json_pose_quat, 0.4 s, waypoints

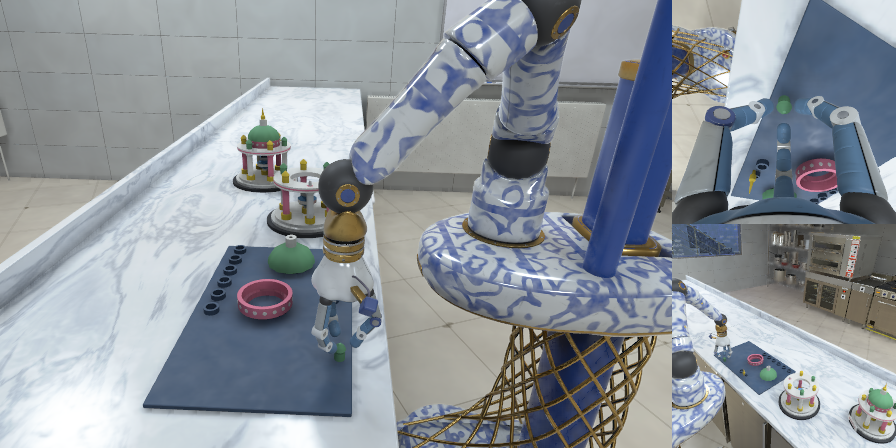R 384 268 50, 0 1 -100, 99 -12 0, 29, tips 0 -22 146, 20 11 146, -19 11 146. Base. Camera 389 849 509, 1 -91 -41, -100 -2 2
{"arm": {"position": [0.384, 0.268, 0.050], "rotation": [0.003, -0.749, -0.662, -0.002], "gripper": 0.029, "thumb": [0.000, -0.022, 0.146], "index": [0.020, 0.011, 0.146], "middle": [-0.019, 0.011, 0.146]}, "base": [0.000, 0.000, 0.000]}

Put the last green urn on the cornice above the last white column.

{"arm": {"position": [0.384, 0.269, 0.027], "rotation": [0.004, -0.749, -0.662, -0.003], "index": [0.019, 0.011, 0.146], "middle": [-0.020, 0.012, 0.146]}}
